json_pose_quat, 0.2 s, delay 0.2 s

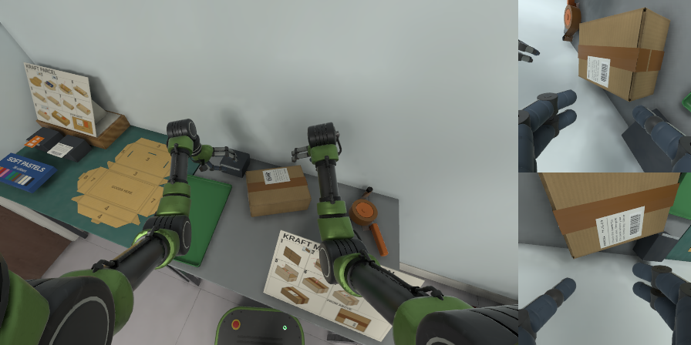R 689 -142 260, 36 35 -86, -18 93 31, 60, tips 0 -40 145, 12 38 147, -12 38 147. L 667 159 234, 14 -78 -61, -12 60 -79, 60, tips 0 39 146, 12 -38 147, -12 -38 146. Base. Camera 109 5 949, 59 3 -81, 6 -100 0
{"right": {"position": [0.689, -0.142, 0.260], "rotation": [0.197, -0.057, 0.964, 0.171], "gripper": 0.060, "thumb": [0.000, -0.040, 0.145], "index": [0.012, 0.038, 0.147], "middle": [-0.012, 0.038, 0.147]}, "left": {"position": [0.667, 0.159, 0.234], "rotation": [0.040, -0.084, 0.895, -0.437], "gripper": 0.060, "thumb": [0.000, 0.039, 0.146], "index": [0.012, -0.038, 0.147], "middle": [-0.012, -0.038, 0.146]}, "base": [0.000, 0.000, 0.000]}

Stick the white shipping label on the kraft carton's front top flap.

{"done": true}
